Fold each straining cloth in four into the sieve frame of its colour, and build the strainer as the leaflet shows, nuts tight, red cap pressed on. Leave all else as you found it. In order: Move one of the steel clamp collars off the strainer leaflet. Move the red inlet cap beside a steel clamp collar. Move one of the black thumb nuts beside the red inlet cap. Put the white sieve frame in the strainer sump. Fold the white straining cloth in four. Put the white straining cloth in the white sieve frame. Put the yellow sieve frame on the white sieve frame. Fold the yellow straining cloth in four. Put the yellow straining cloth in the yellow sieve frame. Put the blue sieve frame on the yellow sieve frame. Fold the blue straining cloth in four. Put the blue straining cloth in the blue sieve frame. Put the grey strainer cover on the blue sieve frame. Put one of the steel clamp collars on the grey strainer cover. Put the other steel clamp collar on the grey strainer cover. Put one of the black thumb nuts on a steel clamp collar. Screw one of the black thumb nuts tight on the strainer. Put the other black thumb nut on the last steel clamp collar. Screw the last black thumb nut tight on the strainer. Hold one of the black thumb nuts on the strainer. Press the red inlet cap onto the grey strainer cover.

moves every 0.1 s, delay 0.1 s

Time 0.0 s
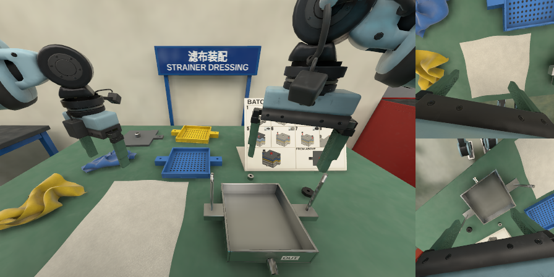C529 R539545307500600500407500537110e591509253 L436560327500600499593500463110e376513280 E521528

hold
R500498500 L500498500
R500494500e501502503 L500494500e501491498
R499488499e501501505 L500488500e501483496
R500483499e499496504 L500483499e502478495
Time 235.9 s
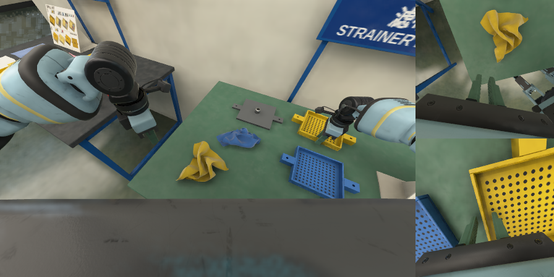C555 R638646348501600499558500582017e628563277 L460593313500600500552500415016e388554290 E500554

hold
hold
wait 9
R500495500
R500489500
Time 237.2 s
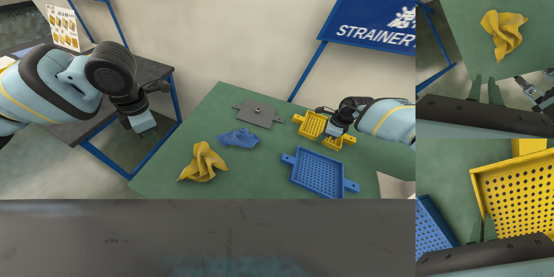C555 R638646348501600499558500582006e628563277 L460593313500600500552500415016e388554290 E500554

R500481501501500500500
R500475500
R501469500
R500466500
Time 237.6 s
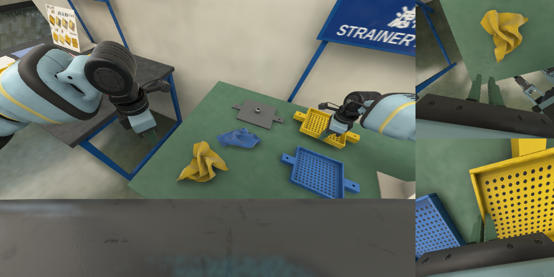C555 R638639348500600499558501582006e630560275 L460592313500600500552500415016e388554290 E500554

R499466500501501500500e508483493
R498467500e506484495
R495469500501502500500e505487495
R490471501501504500500e504488495
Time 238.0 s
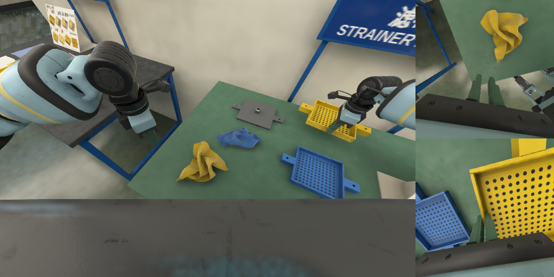C555 R637623348499600500559501581006e633552272 L460592313500600500552500415016e388554290 E500554

R486476499501507499500
R482477500501509499500
R478479500501510500500
R474482499500511500500
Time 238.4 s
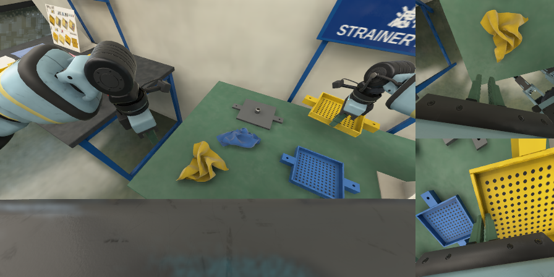C555 R632614348500600500566500575006e634549271 L460592312500600500552500415016e388554290 E500554

R472483499500513500500
R470484499501514500500
R470484499501513500500
R470484499500513499500
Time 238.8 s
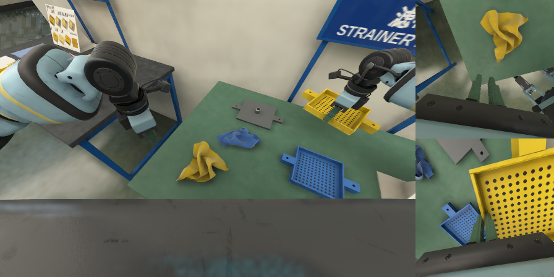C555 R618606347499600500581500558006e634546272 L460592312500600500552500415016e388554290 E500554

R470484500500514499500
R470484499501514500500
R471483499501513500500
R471484499500513499500e493491508
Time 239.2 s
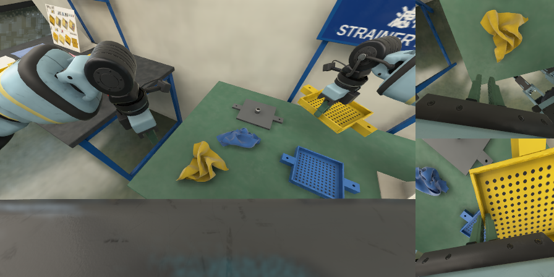C555 R605599347499600500592500540006e632544275 L460592312500600500552500415016e388554290 E500554

R470484499500514499500e492490509
R470484499500514500500e492491509
R472486499500513500500
R473487499500513499500
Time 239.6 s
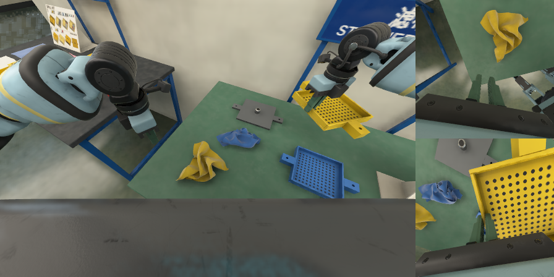C555 R594593346499600500598501522006e629541278 L460593313500600500552500415016e388554290 E500554

R474488499500514499500
R476490499500514499500
R478493500501514499500
R480495500501514499500
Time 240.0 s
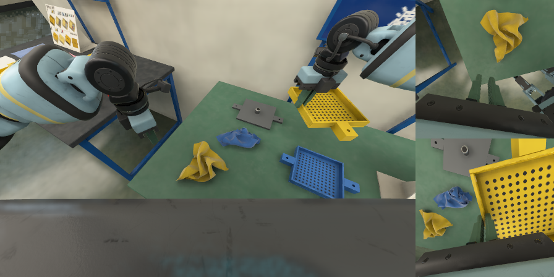C555 R581588346500600500600500498006e624539283 L460593313500600500552500415016e388554290 E500554

R481496500500515499500
R482497499500515499500
R482498499500515499500
R483498500500514499500
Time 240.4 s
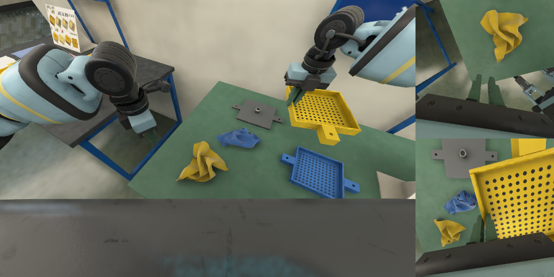C555 R573587346500600501597500475006e621538286 L460593313500600500552500415016e388554290 E500554

R483498500499514499500
R482498500499515499500
R482498499500515499500
R483498499500514499500e491495506
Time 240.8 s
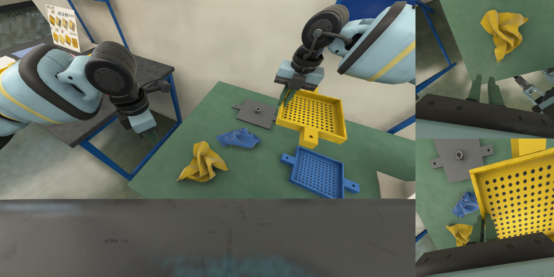C555 R566587346500600500590500456006e617538289 L460593313500600500552500415016e388554290 E500554

R483498499500514499500e490494507
R483499500499515499500e490497507
R483499500499515499500e489498507
R482497500500515499500e488495507
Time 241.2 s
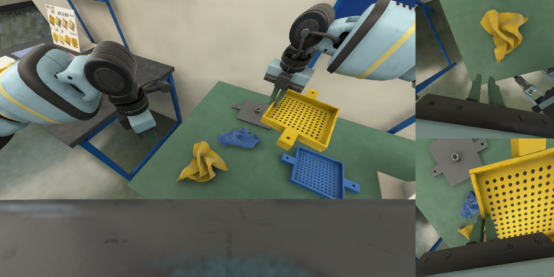C555 R557586346500600500575500434006e612536293 L460592312500600500552500415016e388554290 E500554

R482498499500515499500
R483499499499514499500
R483497500499514500500
R483498499499515500500
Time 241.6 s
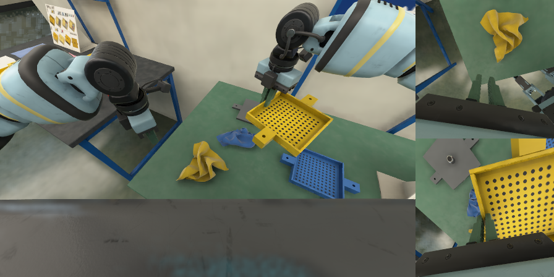C555 R551586346501600500560500420006e608535295 L460592312500600500552500415016e388554290 E500554

R482499499499515500500
R482498500499515499500
R482498499499515499500
R483498499500515500500
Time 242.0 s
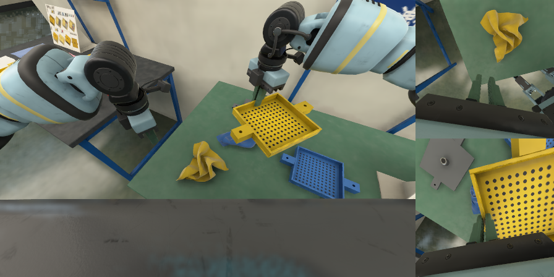C555 R543586346501600500540500408006e603534298 L460592312500600500552500415016e388554290 E500554

R483498500500514500500
R483498500499514500500
R485499499499513500500
R488499499499510500500
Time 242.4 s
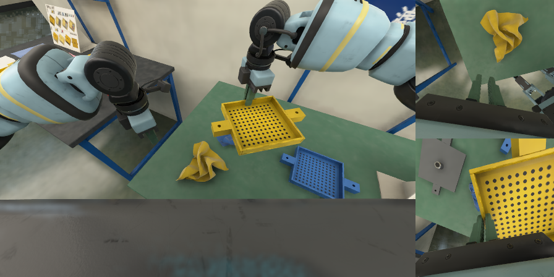C555 R534585346501600500515500401006e596533301 L460592312500600500552500415016e388554290 E500554

R492498499499507500500
R495498499499504500500
hold
hold
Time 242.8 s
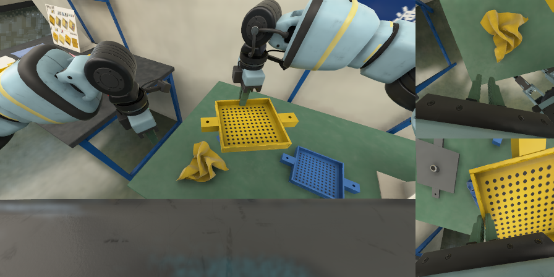C555 R531585346501600500506500400006e594533302 L460592312500600500552500415016e388554290 E500554

R500499500499500500500
hold
B499500499
B492497492
B480494479
R502498496499501500500 B465490465
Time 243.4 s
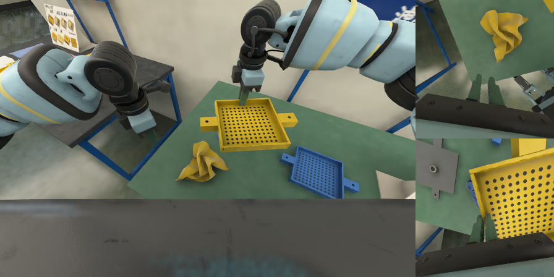C555 R531585345501600500506500400006e596533298 L460593312501600500552500415016e390554289 E500554

B453487454
B446485447
B445485444
B447486447
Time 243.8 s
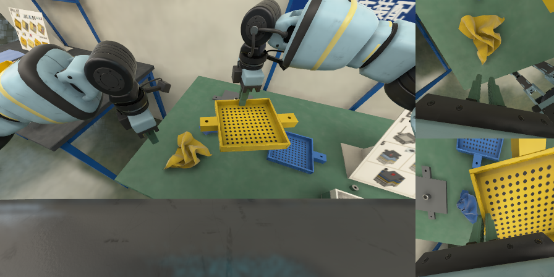C555 R531585346500600500505500400006e594533302 L460592312500600500552500415016e387554290 E500554

B454488453
B464490464
B478493477
B492497490
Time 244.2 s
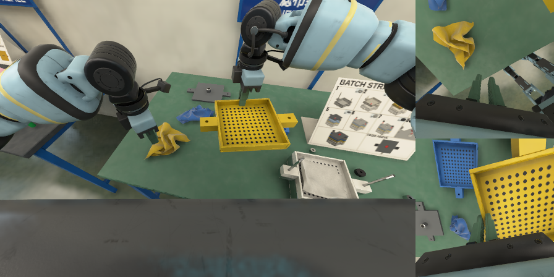C555 R531585346500600500505500400006e594533302 L460592313500600501552500415016e388554291 E500554

B497496494
B495490489
B490482481
B485475474
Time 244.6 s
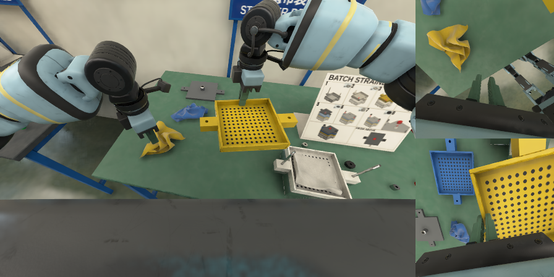C555 R532585345501600499505499400006e595533300 L461593312501600500552499415016e389554289 E500554

B481470469
B480468466
B480468466
B481469467
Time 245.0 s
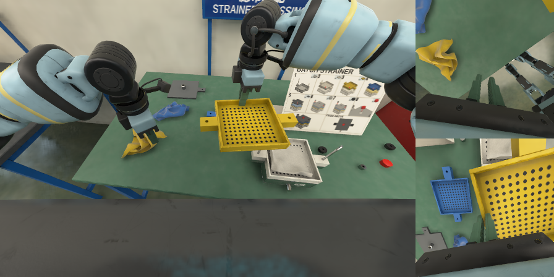C555 R531585346500600500505500400006e597533299 L460592312500600500552500415016e390554291 E500554

B483472470
B486477475
B490483482
B494491489
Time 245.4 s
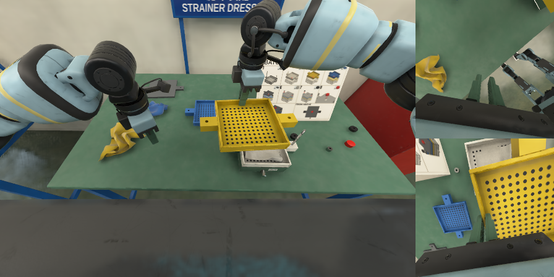C555 R531585346500600500505500400006e593533302 L460592313500600500552500415016e387554291 E500554

hold
hold
hold
hold
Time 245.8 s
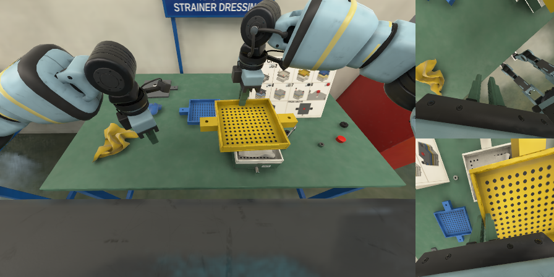C555 R531585346501600500505500400006e594533302 L460592312500600500552500415016e388554290 E500554

hold
hold
hold
hold
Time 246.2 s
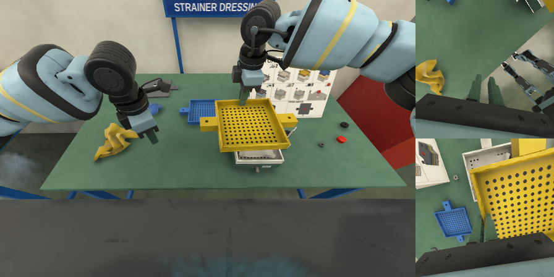C555 R531585346501600500505500400006e594533302 L460592312500600500552500415016e388554290 E500554

hold
R503500502
R507500504
R512501506499501500500
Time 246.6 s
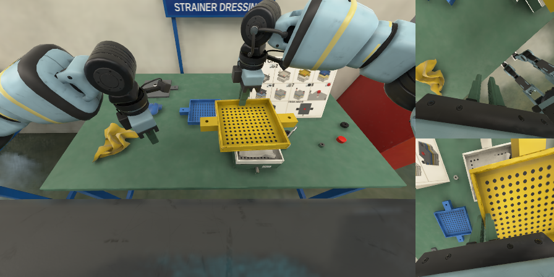C555 R532585346501600500505500400006e595533302 L460592312500600500552500415016e388554290 E500554

R515502508
R518504510499501500500
R520504512498502500500
R521504512
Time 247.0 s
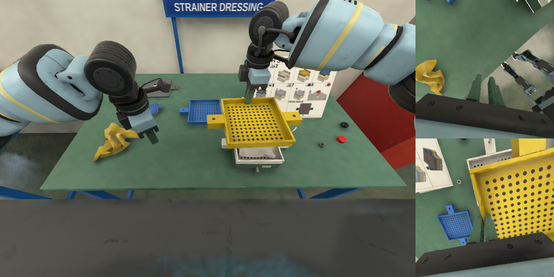C555 R539587350500600499504499400006e598535301 L460592312500600500552500415016e388554290 E500554

R521503512499502500500
R521504512
R520506511499501501500
R516511507499501501500
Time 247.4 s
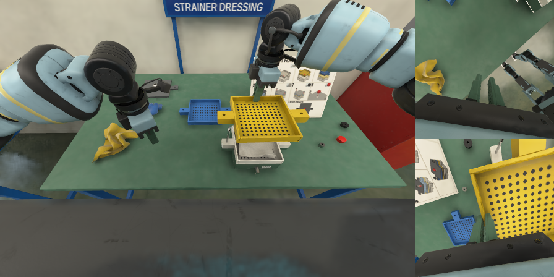C555 R548589356500600499502499400006e601537300 L460592312500600500552500415016e388554290 E500554

R512514505499501500500
R509515502
R506514500
R503511499
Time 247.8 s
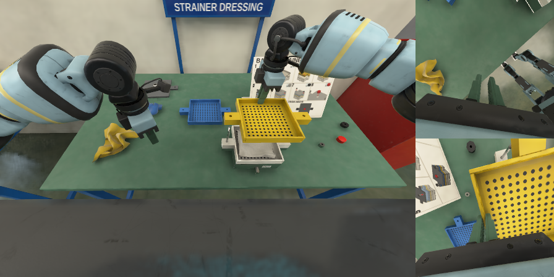C555 R553595358500600499501499400006e603540299 L460592312500600500552500415016e388554290 E500554

R501506500
hold
R500500499
R500499499
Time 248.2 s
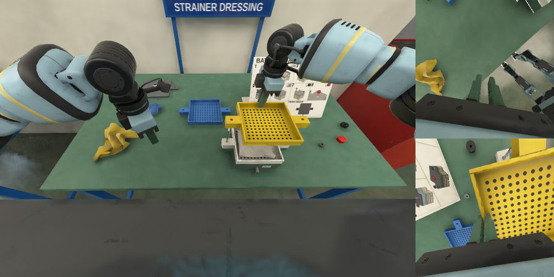C555 R554598358500600499501499400006e603541299 L460592312500600500552500415016e388554290 E500554

hold
hold
R500500499
R500502499
R500503499
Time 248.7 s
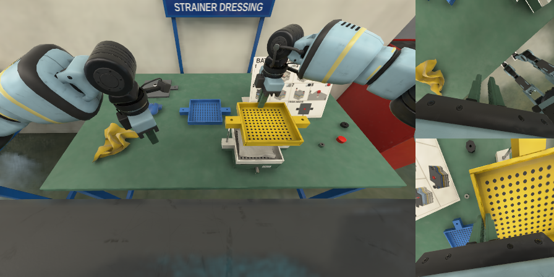C555 R554599358500600499501499400006e603541299 L460592312500600500552500415016e388554290 E500554

R499503499
hold
R500500500
hold
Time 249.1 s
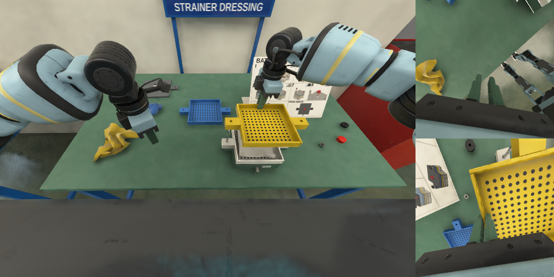C555 R554600358500600499501499400006e603542299 L460592312500600500552500415016e388554290 E500554

hold
R500499499
R500500499
R500501499
R500501499
R500501500
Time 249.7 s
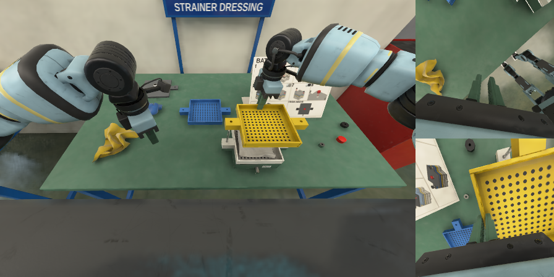C555 R554601357500600499501499400006e603542299 L460592312500600500552500415016e388554290 E500554

R500502500
hold
R500501499
R500502499
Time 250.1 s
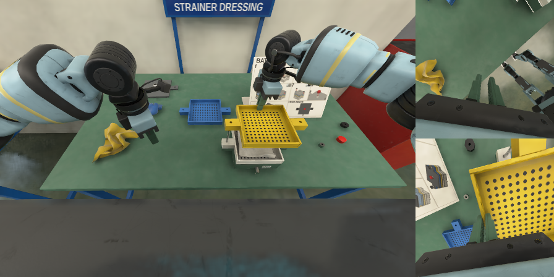C555 R554602357500600499501499400006e603543299 L460592312500600500552500415016e388554290 E500554

R500502499
R500501500
R500501500
R500502500
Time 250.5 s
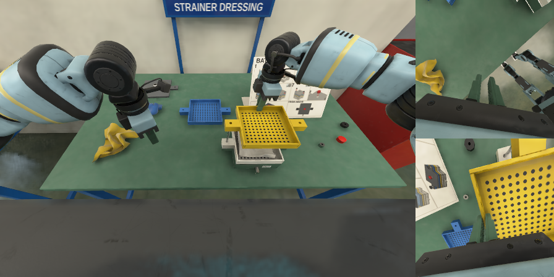C555 R554603358500600499500499400006e603543299 L460592312500600500552500415016e388554290 E500554

R500502499
R500502499
hold
R500501500
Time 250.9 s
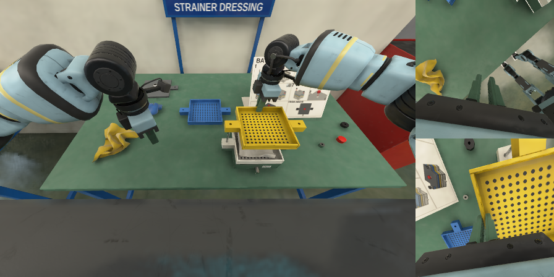C555 R554604357500600499501499400006e603544299 L460592312500600500552500415016e388554290 E500554

R500502500
R500502499
R500501499
R500501499
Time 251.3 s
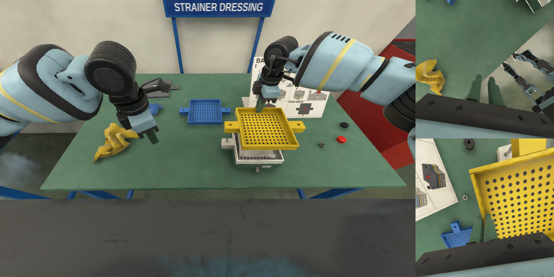C555 R554605357500600499501499400006e603544299 L460592312500600500552500415016e388554290 E500554

R500502499
R500502500
R500501500
R500501500
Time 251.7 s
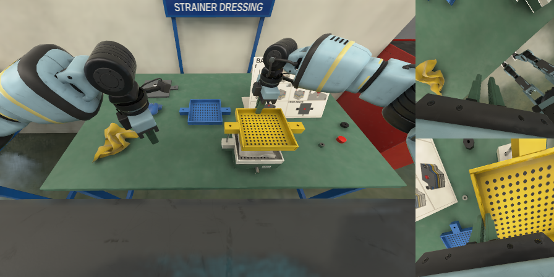C555 R554606357500600499500499400006e603545299 L460592312500600500552500415016e388554290 E500554

R500501499
R500501499
R500501500
R500502500
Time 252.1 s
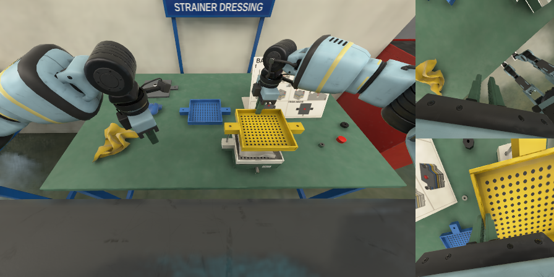C555 R554607357500600498501498400006e603545299 L460592313500600500552500415016e388554290 E500554

R500499500499500500500
hold
hold
hold
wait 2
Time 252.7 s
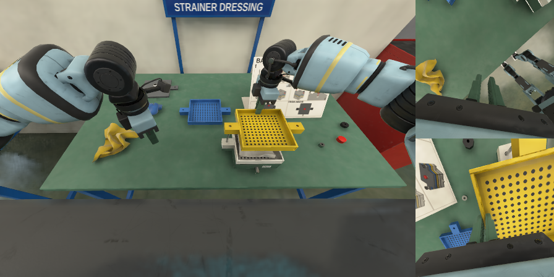C555 R554607357500600498501498400006e603545299 L460592312500600500552500415016e388554290 E500554

R500499499500500500500
hold
R500499499
R499499499
hold
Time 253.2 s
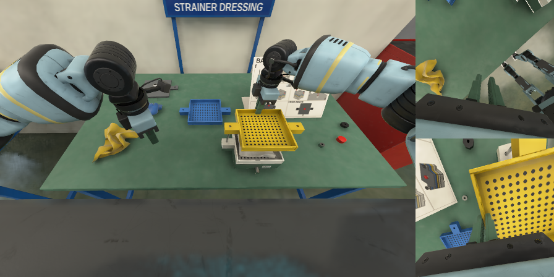C555 R554607357500600499501499400006e603545299 L460592312500600500552500415016e388554290 E500554

hold
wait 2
R500500500
R501501500
R500502499
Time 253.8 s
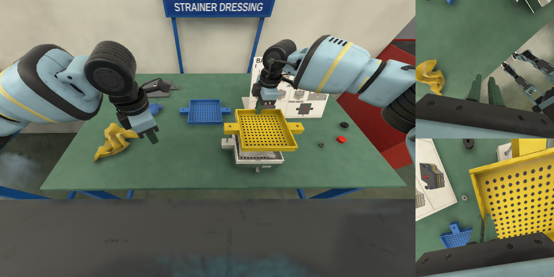C555 R554607357500600499500499400006e603545299 L460592312500600500552500415016e388554290 E500554

R500502499
R500499500
hold
hold
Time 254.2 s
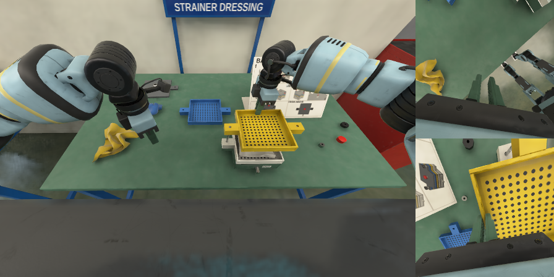C555 R554607357500600498501498400006e603545299 L460592312500600500552500415016e388554290 E500554

hold
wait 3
R499499499
hold
hold
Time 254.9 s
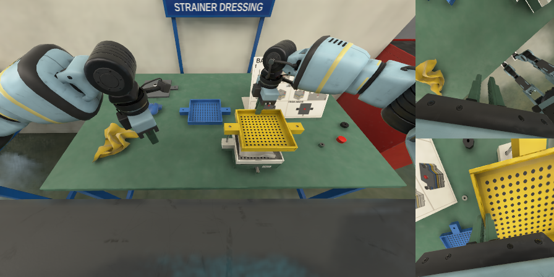C555 R554607357500600499501499400006e603545299 L460592312500600500552500415016e388554290 E500554

R500499499
hold
R501499499
hold
R501499500
hold
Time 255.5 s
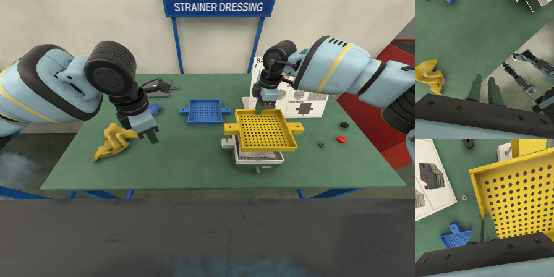C555 R554607357500600499500499400006e603545299 L460592312500600500552500415016e388554290 E500554

hold
R500499500
hold
R499499499
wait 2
R500499499
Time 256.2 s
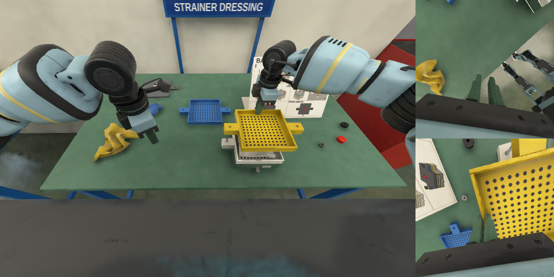C555 R554607357500600499501499400006e603545299 L460592312500600500552500415016e388554290 E500554

hold
R501500499
hold
hold
R500499500
hold
R500499500
hold
R500499499
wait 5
R500500499
R500501499
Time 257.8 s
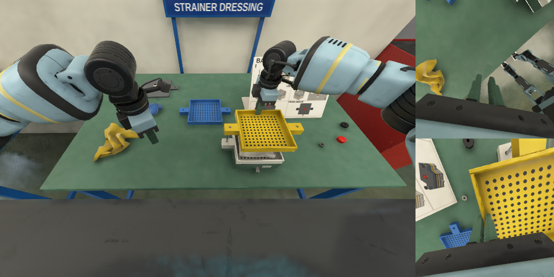C555 R554608357500600499501499400006e603546299 L460592312500600500552500415016e388554290 E500554

R500502499
R500503500
R500503500
R500502499
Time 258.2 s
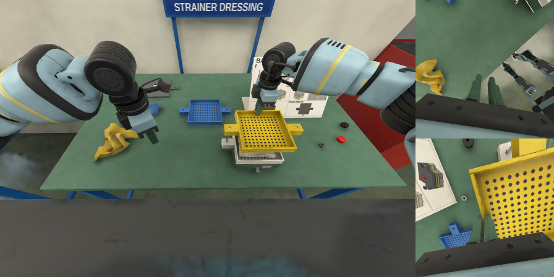C555 R554609357500600499501499400006e603546299 L460592312500600500552500415016e388554290 E500554

R500502499
R500502499
R500502500
R500502500
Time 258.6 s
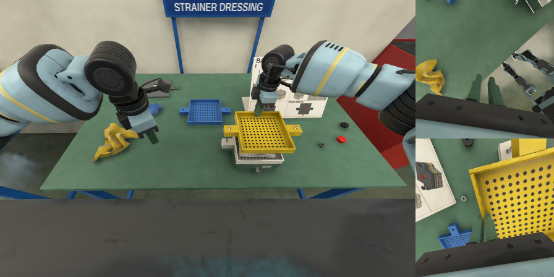C555 R554610357500600499501499400006e603547299 L460592312500600500552500415016e388554290 E500554

R500502499
R500502499
R500502499
R500503500
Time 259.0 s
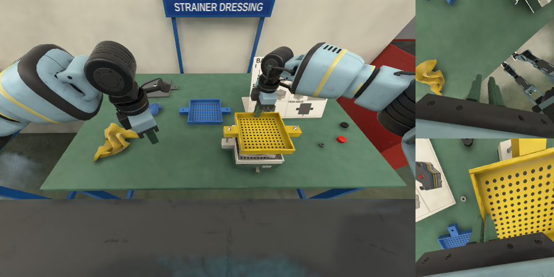C555 R554612357500600499501499400006e603548299 L460592312500600500552500415016e388554290 E500554

R500503500
R500502499
R500502499
R500502499
